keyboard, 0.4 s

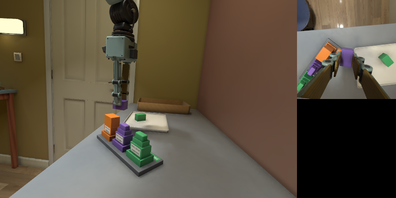R -113 99 595, 0 100 2, 31 -2 95, 34. Base. Camera 252, 1 15 99, 100 -8 0

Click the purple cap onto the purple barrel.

> d25 r16 s82 e16 x11
